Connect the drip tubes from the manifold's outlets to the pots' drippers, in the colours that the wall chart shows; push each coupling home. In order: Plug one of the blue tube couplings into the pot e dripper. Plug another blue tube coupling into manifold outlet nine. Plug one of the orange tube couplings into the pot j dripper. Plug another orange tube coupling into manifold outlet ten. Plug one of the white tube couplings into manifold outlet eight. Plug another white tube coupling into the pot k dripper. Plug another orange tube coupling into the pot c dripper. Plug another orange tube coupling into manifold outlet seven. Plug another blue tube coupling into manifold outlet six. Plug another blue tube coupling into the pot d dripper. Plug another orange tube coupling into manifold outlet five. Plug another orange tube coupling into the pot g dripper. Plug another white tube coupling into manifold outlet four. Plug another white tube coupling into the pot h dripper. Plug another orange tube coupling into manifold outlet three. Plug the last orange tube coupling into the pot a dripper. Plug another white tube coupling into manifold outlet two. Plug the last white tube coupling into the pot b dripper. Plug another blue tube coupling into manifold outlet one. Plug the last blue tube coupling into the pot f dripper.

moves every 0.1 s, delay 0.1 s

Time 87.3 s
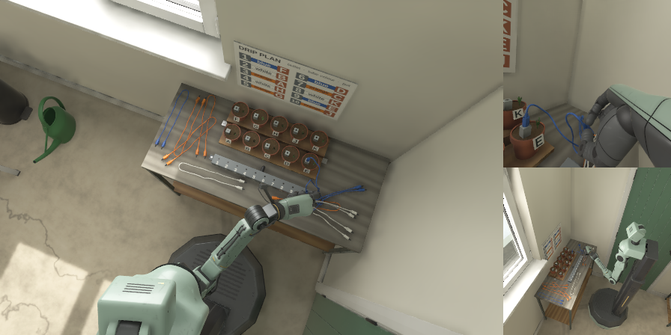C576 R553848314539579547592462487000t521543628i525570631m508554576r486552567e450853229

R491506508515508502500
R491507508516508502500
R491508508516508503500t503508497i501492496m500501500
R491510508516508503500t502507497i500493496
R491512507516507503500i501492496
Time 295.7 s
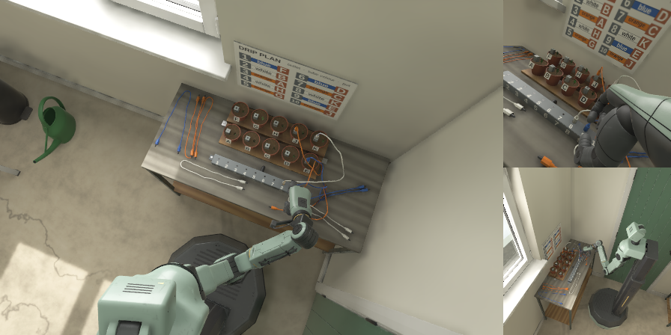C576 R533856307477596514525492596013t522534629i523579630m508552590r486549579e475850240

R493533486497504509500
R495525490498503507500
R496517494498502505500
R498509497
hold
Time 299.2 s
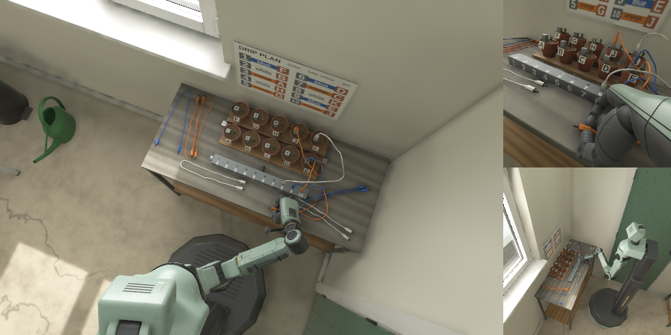C576 R523879302465593510528500596000t523541628i525567630m508552582r487549573e463852235

R500478500t501503499i501496498m500500496r500501497
R500484500t501505498i501495498r500501497
R500491500t501504498i501496498m500501498r500501497
Rr500501498
Rm500502499r500501499
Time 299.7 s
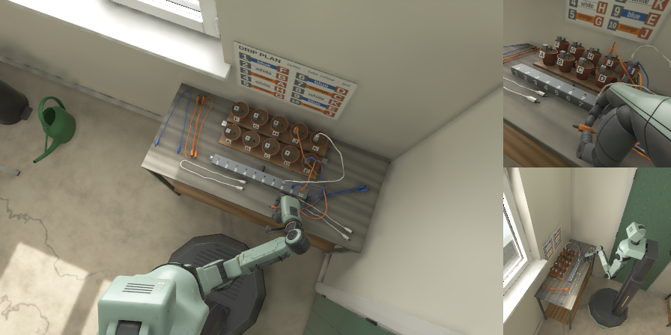C576 R523870302465593510528500596000t523540628i525567631m508552577r486551568e466851236

Rm500502499
hold
hold
hold
hold
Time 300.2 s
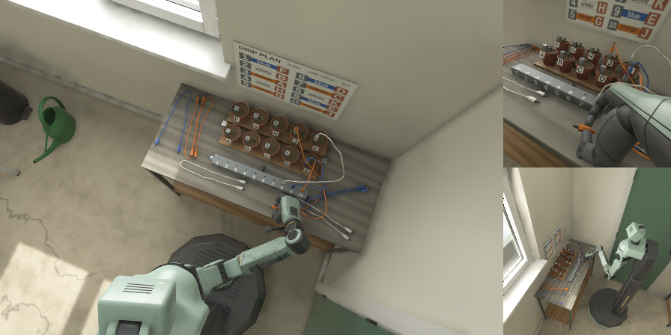C576 R523870302465593510528500596001t523540628i525567631m508554576r486551568e466851236

R506492501502501502500
R513483502504503504500
R520475502506505507500
R525469503508506508500
R529464503509506509500
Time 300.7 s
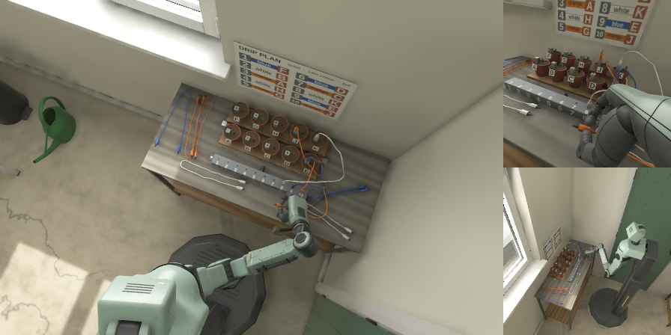C576 R530861304458589519534495594001t523540628i525567631m508554576r486551568e472850238

R531461502509506510500
R532459502509507510500
R531459503510507510500
R530459503510506509500
R530458502510506509500t501505498i500495497
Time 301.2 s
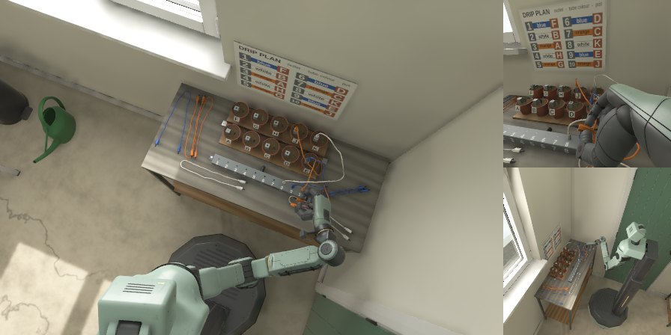C576 R548836306446573542547486587001t523540628i525567631m508554576r486551568e494843239

R529457502509507510500i500496498
R528457502509507510500
R526457501510506509500
R524456501510506509500
R522455500510506508500
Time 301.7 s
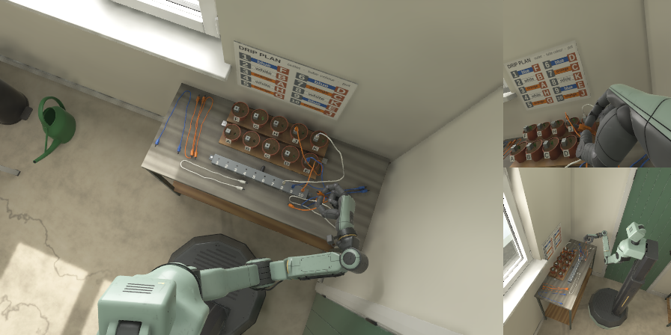C576 R562814308440555558559481579001t523540628i525567631m508554576r486551568e507836239

R520454500510506508500t501504498
R516453499510506508500t501505498
R513452498510505507500t501506497i501494497
R510451498509505505500t501507497
R508450498509505505500t501508497i501493496
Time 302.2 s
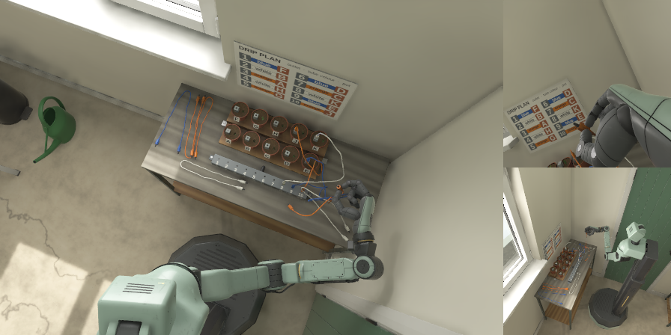C576 R571786308440535572569477568001t524541628i525567631m508554576r486551568e517829238

R506450498509505504500t501509496i502492495
R504450498508504503500
R503448498508504502500t501510496i502490495
R503449498508504502500
R502449498507504501500
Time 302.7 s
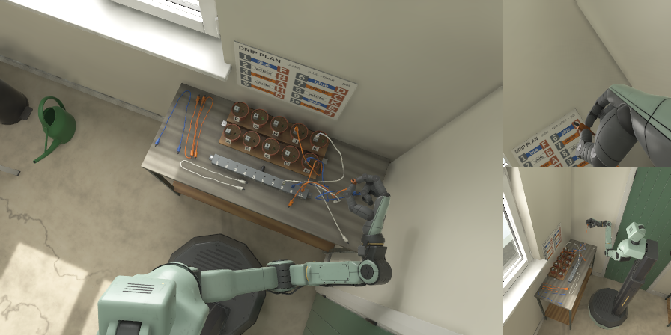C576 R575757307445520581576472558000t524541628i525567631m508554576r486551568e525822237

R502448499506503500500
R501448499506503499500
R500449499506504498500
R498449499507504497500t500508496i501492495
R496449500507504497500t500507497i501493496m500500499
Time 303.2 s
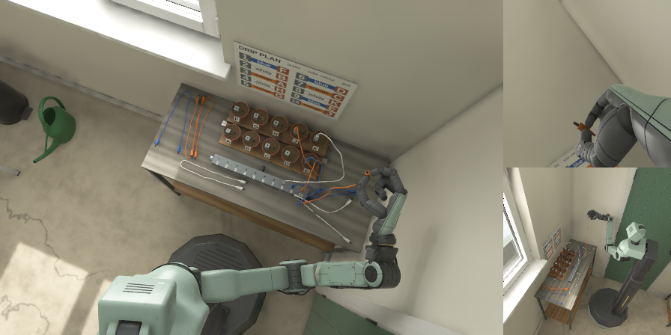C576 R576725306451511587579463549000t524541629i525566631m508554576r486551568e536808238

R496451499507504496500t500508496i501492495
R496455499508505494500t501509496i502491495
R498463499508505494500t501510496i502490495
R499473500506504495500
R499486500503502497500
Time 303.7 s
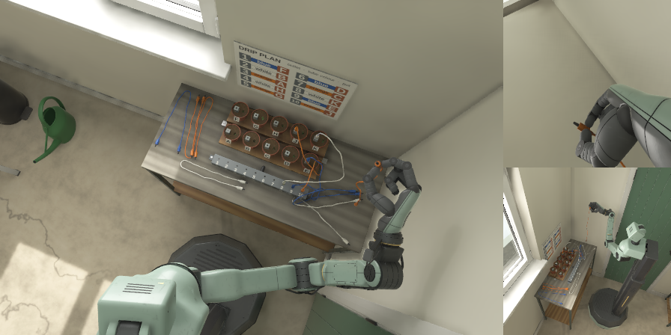C576 R574704306458504591578451538000t524541629i525566631m508554575r486551568e541799240

Rt500508496i501492495
Rt500505497i501495496
R500500500t500504498i501496497
hold
Rm500500501
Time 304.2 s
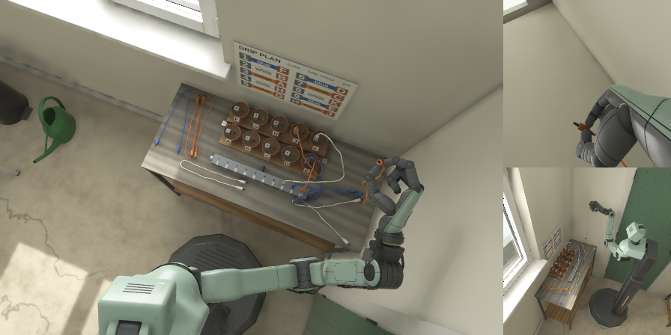C576 R574702306459504591578449537001t524541629i525567631m508554575r486551568e542798240

hold
hold
hold
hold
hold
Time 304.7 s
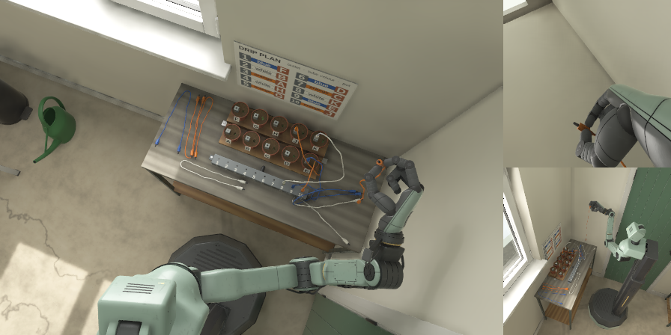C576 R574702306459504591578449537001t524541629i525567631m508554576r486551568e542798240

hold
hold
hold
hold
hold
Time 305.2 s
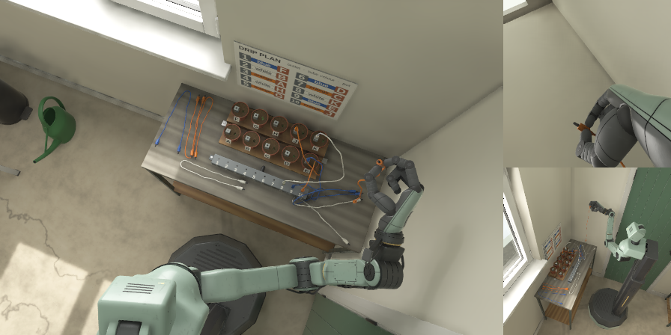C576 R574702306459504591578449537001t524541629i525567631m508554576r486551568e542798240

hold
hold
hold
hold
hold
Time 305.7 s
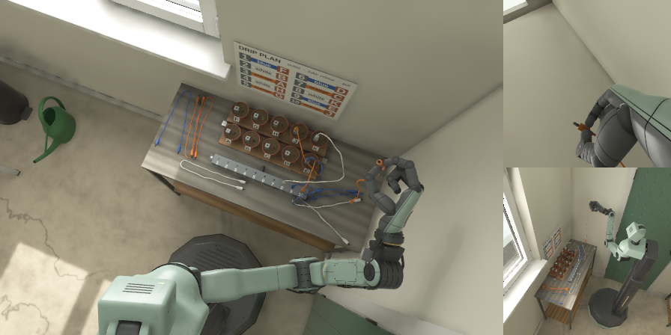C576 R574702306459504591578449537001t524541629i525567631m508554576r486551568e542798240

hold
hold
hold
hold
hold
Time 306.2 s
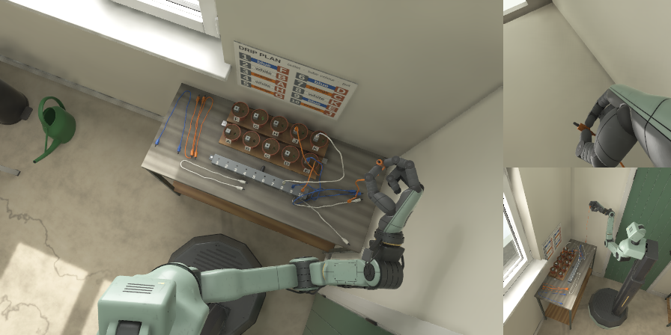C576 R574702306459504591578449537001t524541629i525567631m508554576r486551568e542798240

hold
hold
hold
hold
hold
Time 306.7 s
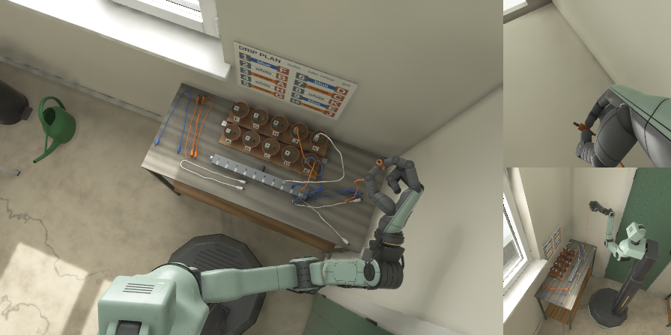C576 R574702306459504591578449537001t524541629i525567631m508554576r486551568e542798240

hold
hold
hold
hold
hold
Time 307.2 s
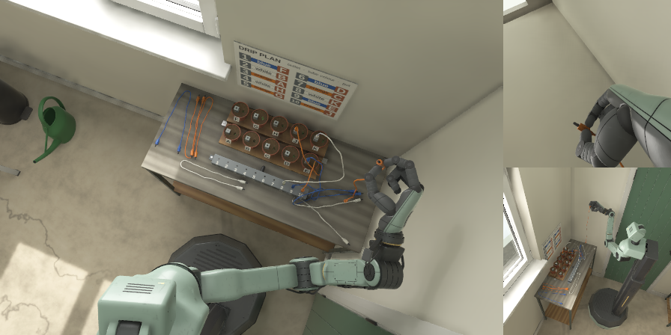C576 R574702306459504591578449537001t524541629i525567631m508554576r486551568e542798240

hold
hold
hold
hold
hold
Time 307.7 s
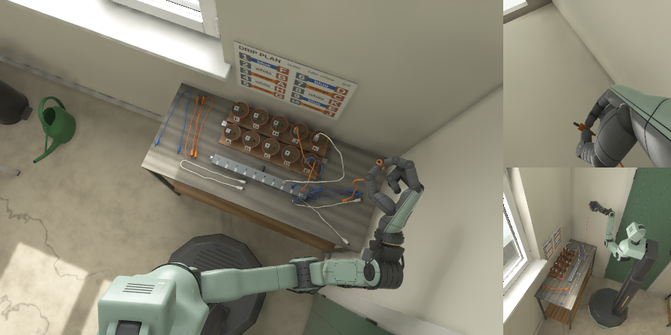C576 R574702306459504591578449537001t524541629i525567631m508554576r486551568e542798240

hold
hold
hold
hold
hold
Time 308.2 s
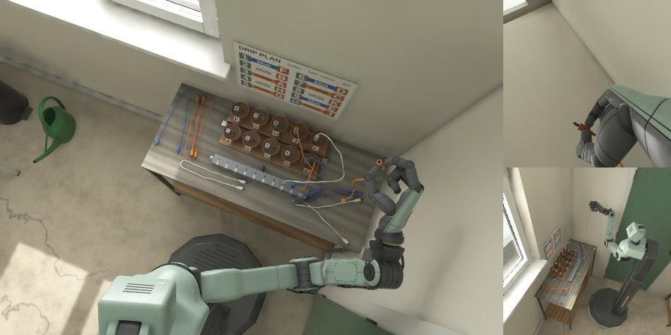C576 R574702306459504591578449537001t524541629i525567631m508554576r486551568e542798240

hold
hold
hold
hold
hold
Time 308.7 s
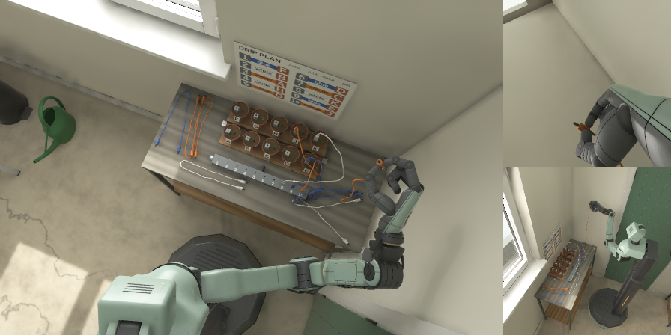C576 R574702306459504591578449537001t524541629i525567631m508554576r486551568e542798240

hold
hold
hold
hold
hold
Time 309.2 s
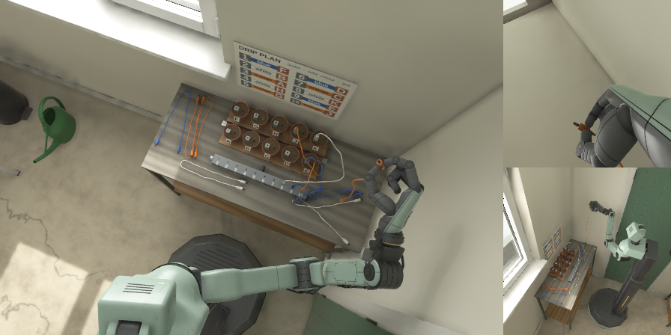C576 R574702306459504591578449537001t524541629i525567631m508554576r486551568e542798240

R500498500500501499500
R504487501500504495500
R508474501499507492500
R511470501498510489500t500505498i501495498
R513473501498512487500t500506497i501494497
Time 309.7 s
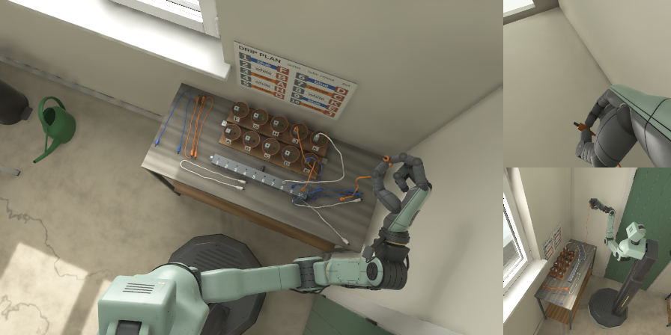C576 R577695307467508594575442531001t524541629i525567631m508554576r486551568e544793240

R515482501498512487500t500507497i501493497
R517493501498512488500t500508497i502492496
R518506501499512488500t500509496i502491495
R519519500499511488500t500510495i502490494
R519530499499510489500
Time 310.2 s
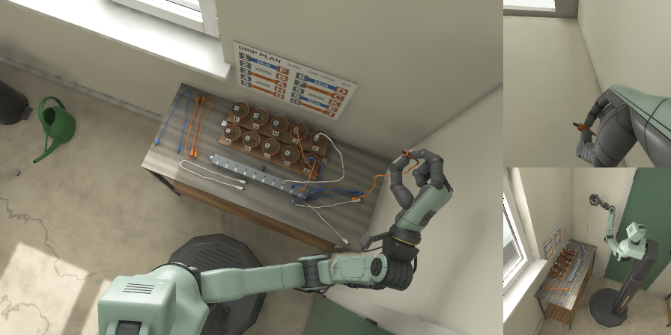C576 R588691307492517598565426518000t524541629i525566631m508554576r486551568e547786241

R518537499499508491500
R516541498499507492500t500508496i501492495
R513543497499506492500t500505498i501494497m500500499
R509545497498505493500i501495497
R506545497498505493500
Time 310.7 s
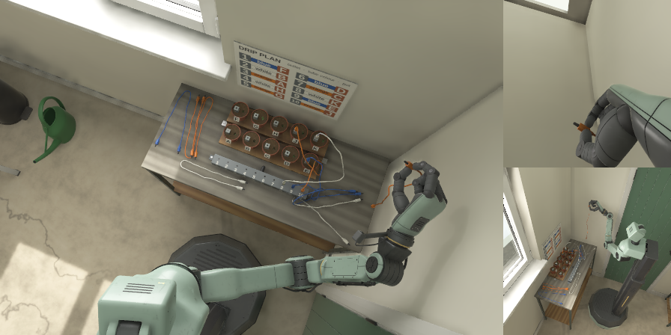C576 R597713306509519598553416511000t524541629i525566631m508554576r486551568e539803241

R501545496498504493500
R497544496498503493500m500500501
R492543496498503492500
R487541496497502491500t500505498
R482538496497501492500
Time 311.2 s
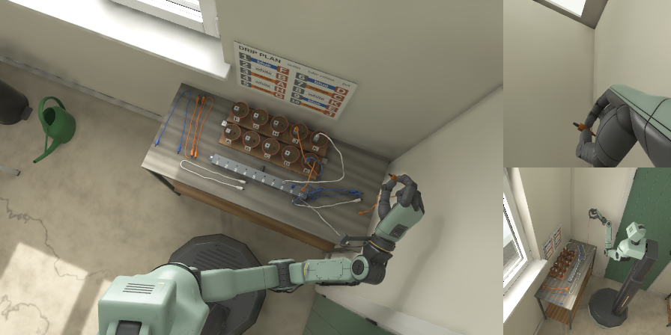C576 R596738304519520596541409511001t524541629i525567631m508554576r486551568e525821239

R476534495498501492500t500506497i501494497
R471531494498500492500t500507496i501493496
R467529494497499492500t500508496i501492496
R463527494497499492500t501509496i502491495
R460525494497499492500t501510495
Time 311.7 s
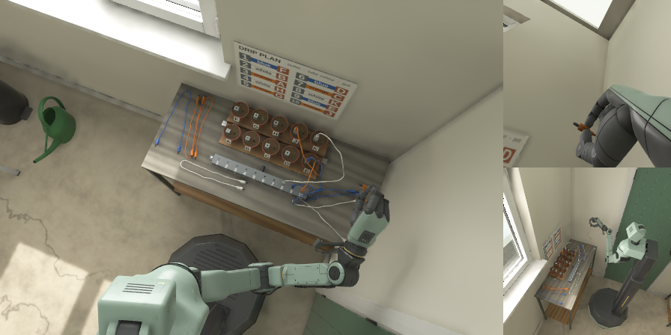C576 R581756300525521595526405515001t524541629i525566631m508554576r486551568e508836236

R458525494496499491500
R457527494496498491500
R458529495495498490500
R459532495494498490500
R460535496493498489500
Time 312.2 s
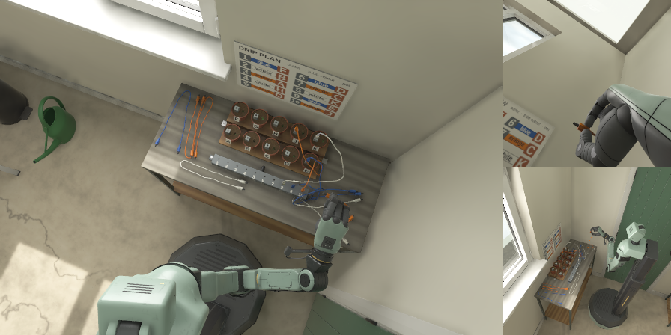C576 R556773297529524593507403523000t524541629i525566631m508554576r486551568e480848232

R462537497493498488500
R465539499492498488500
R469541501491498487500
R473543505490497486500
R477543508490497485500
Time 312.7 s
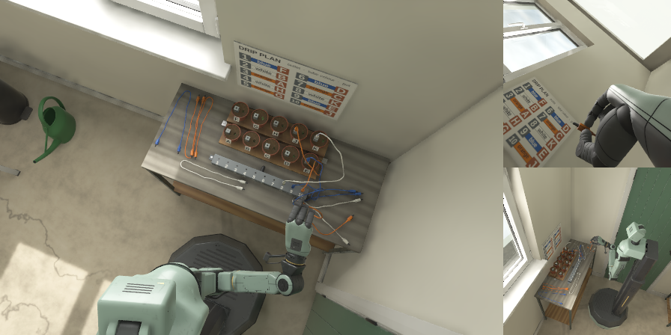C576 R539793296534529589485408535000t524541629i525566631m508554576r486551568e461852231

R480543512490497485500
R483542515490498485500
R486541517489498485500
R488541518489497485500
R490539520490497485500
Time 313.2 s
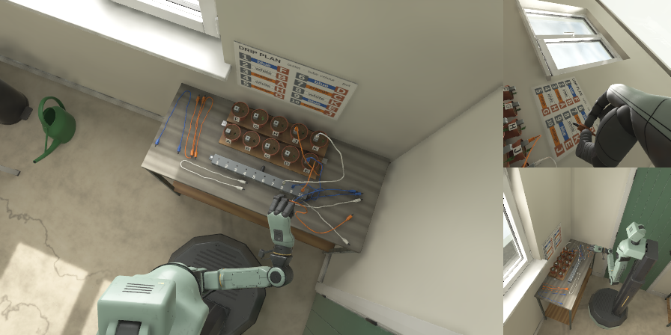C576 R530816304541534585458424550000t524541629i525566631m508554576r486551568e446852230

R491539522490497486500
R492538524490497485500
R493537525490498485500
R494536526491498485500
R495535526491498485500
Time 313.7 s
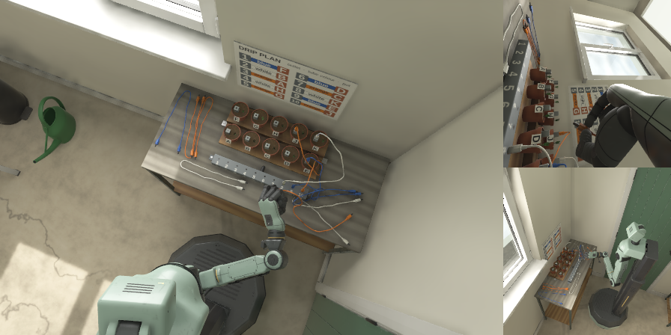C576 R525840318548535580435453560000t524541629i525566631m508554576r486551568e442852228

R496534526491498485500
R496533525491498485500
R497529523492498487500
R497524520493499489500
R498517515495499492500
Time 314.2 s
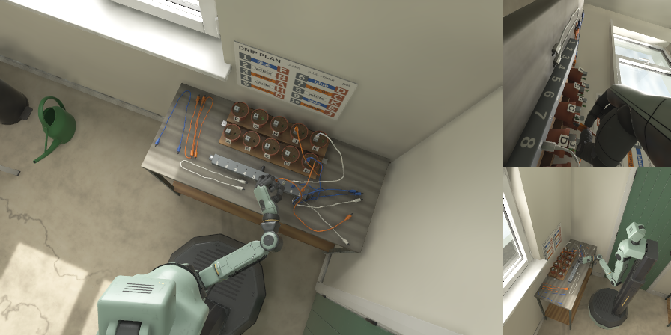C576 R524856330555534577425479563000t524541629i525566631m508554576r486551568e443852226

R499512510497499494500
R500506505
Rt500507497i501493496m500500499
Rt500506497i501494496
Rt500505498i501495497
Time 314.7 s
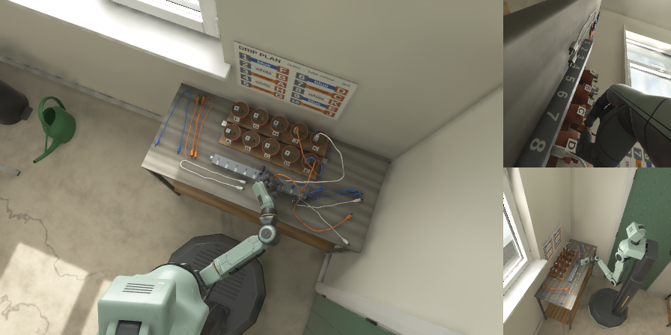C576 R523860334556533576423487563000t524541629i525566631m508554576r486551568e444852226

R500498500
R497492500500500499500
R493484500501500498500m500500501
R490475502503500498500
R489468507505500497500
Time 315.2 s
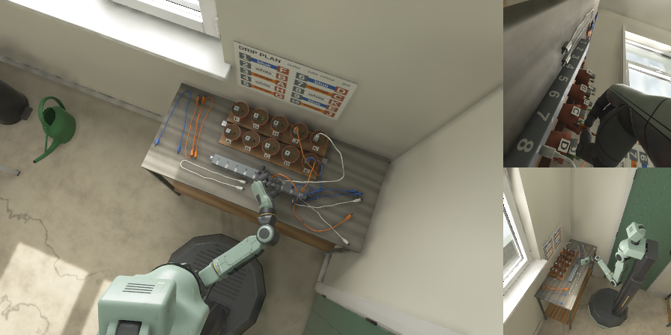C576 R521853334557530576423487562001t524541629i525567631m508554576r486551568e443852225

R491465515506501495500
R493467522507501494500
R494473530507502493500t500506497i500494497
R495480537507503492500t501507497i501493497
R496491540506504492500t500508496i501492496
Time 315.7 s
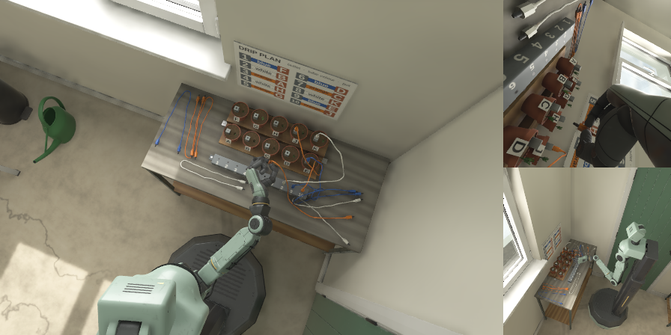C576 R517837346562516577424489564001t524541629i525566631m508554576r486551568e446852226

R496502539504504493500t501509496i502491495
R497512534503504495500t501510495
R497518528501504496500
R498517519
R499514512500501499500
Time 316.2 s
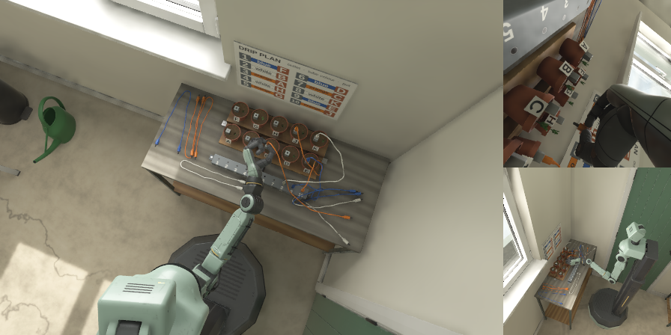C576 R516841364569505572428493569000t524541629i525566631m508554576r486551568e452853231

R500508506500501499500t500509496i501492495m500500499
Rt500506497i501495497
Rt500505498i501496498
hold
hold
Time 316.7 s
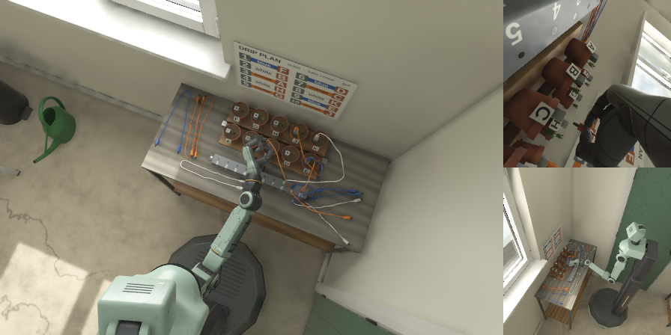C576 R516843367570504572429493570001t524541629i525566631m508554575r486551568e453853233

Rm500500501
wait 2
R500505499499500501500
R500509499498500502500
R500511499
R500510499499500501500
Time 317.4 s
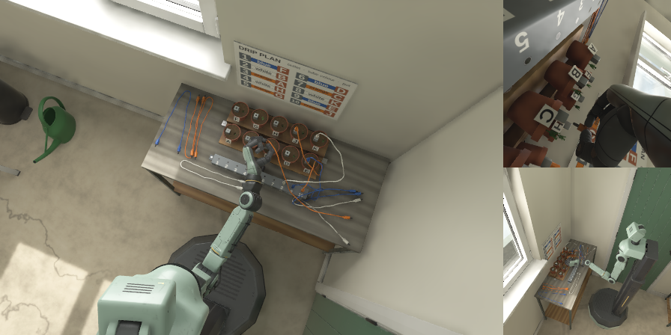C576 R516845366570506571429493570001t524541629i525566631m508554576r486551568e453853232

R500509499
R500507500
R500504500
hold
Ri501494497
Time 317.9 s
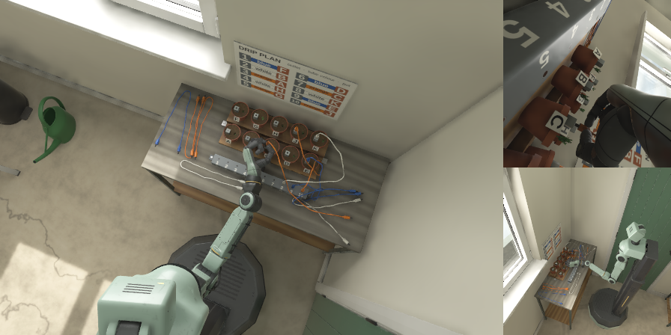C576 R516849366570507571429493570001t523541629i525567631m508554576r486551568e453853232

Rt501507497i501493496
Rt501510496i501491495
Rt502517491i502484490m500499501r500500501
Rt504525485i505477484
Rt504526485i505476483
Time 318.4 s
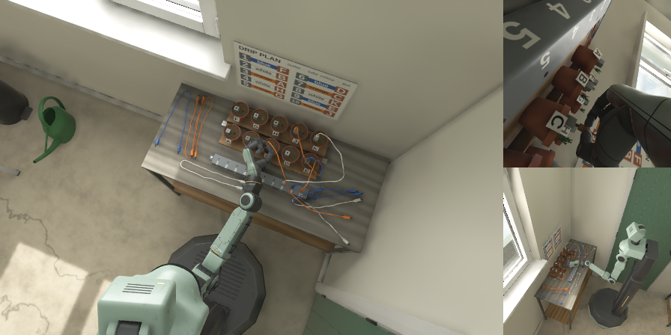C576 R516849366570507571429493570000t523541629i526567631m508554577r486552568e452853232

Rt504526484i504475482m500500499
R500503501r500500499
R501505501
R502508500
R502511500
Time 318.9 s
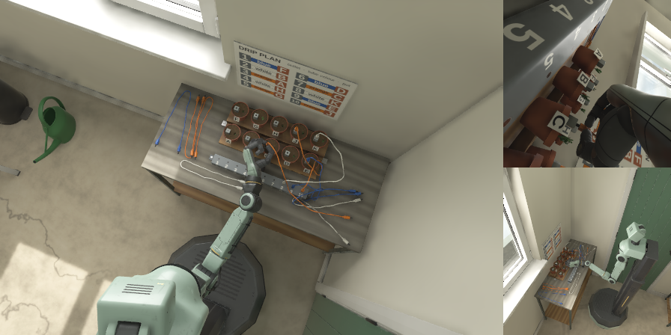C576 R516850366570507571429493570000t523542629i525566631m508554576r486551568e452853232

R502514500
R502516500t503525485
R502516500
hold
hold
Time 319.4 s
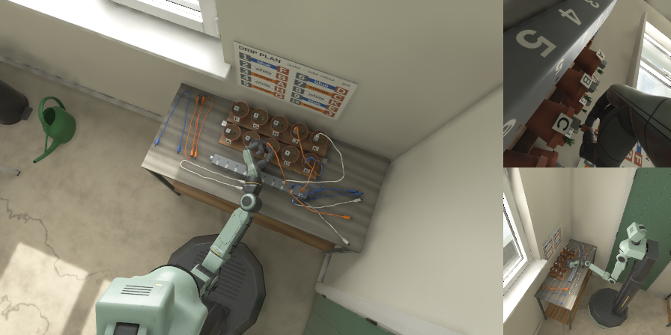C576 R516852366569507572429492570000t518543628i524567632m508554576r486551568e453852232

hold
hold
R501512499
R501512498
R502512497
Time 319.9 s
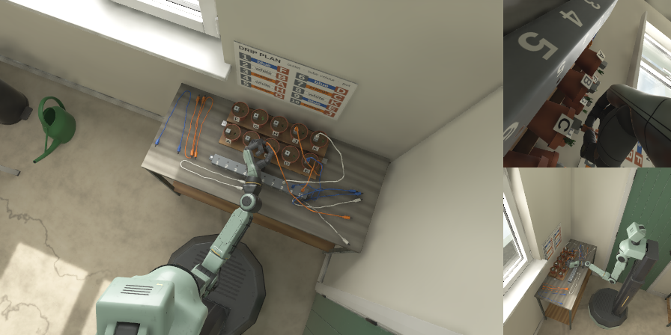C576 R516852366570507571429492570000t518544628i524567632m508554576r486551568e452853232

R504512498
R504512500
R504512502
R503512502
R501512502
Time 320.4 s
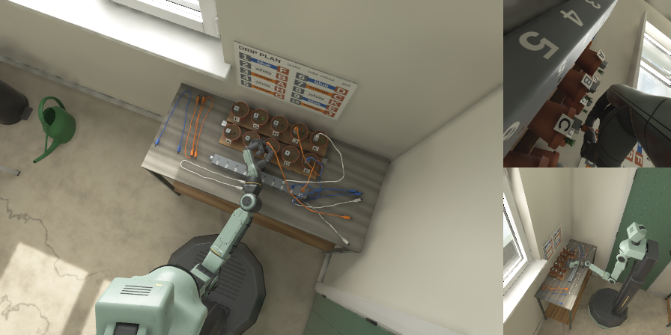C576 R516852366570507572429492570000t517544628i524568632m508554576r486551568e453853232

R501512500
R502511499
R502511499
hold
R502511499
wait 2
R501507500
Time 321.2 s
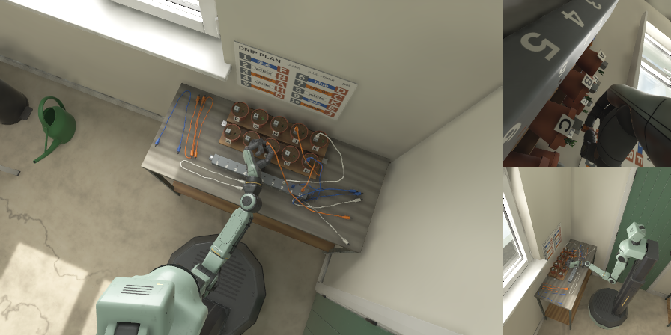C576 R516852366570507571429492570000t517544628i524568632m508554576r486551568e452853232

R499504501t506518489i504479486
R499503501t502507497i501492496
Rt499500500i499500500
Ri499501500
Rt501499500i500501500
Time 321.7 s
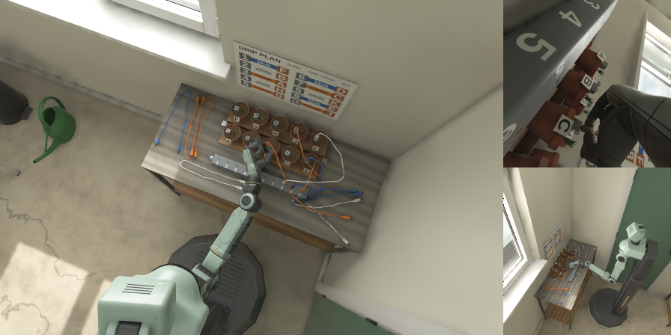C576 R516853366570508571429493570000t516543629i524568633m508554576r486551568e452853232

Ri500501500
Rt501497499i500503499
Rt502493500i499508499m500499504r500499503
Rt503492500i499508499m500499508r500497507
Rt504495501i500504499m500498509r500497508
